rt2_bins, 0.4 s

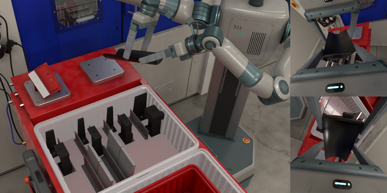R 466 -452 437, 29 -18 -94, 89 -32 34, 121. L 490 -380 445, -8 -83 -56, -88 32 -34, 128. Camera 1586 -179 1286, -71 -14 -69, -24 97 4

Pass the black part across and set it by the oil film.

0 115 69 108 125 141 113 34 132 178 162 128 128 128 0
